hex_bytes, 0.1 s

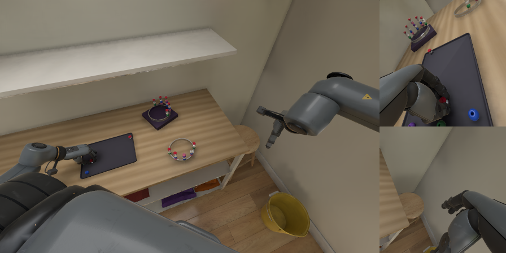R 306 427 309, 0 100 0, 61 0 79, 96, tips 17 -13 122, 29 106 123, 6 107 125, -18 107 121. L -509 697 332, -1 100 -2, -67 -2 -74, 5, tips 17 -37 123, 25 -59 125, 6 -58 125, -13 -41 58. Camera 1500, 0 78 63, 100 0 0

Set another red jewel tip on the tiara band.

800800800800800800000800800800800800800800800800800800800800800800800800800FFF800800800800800800800800800800800800
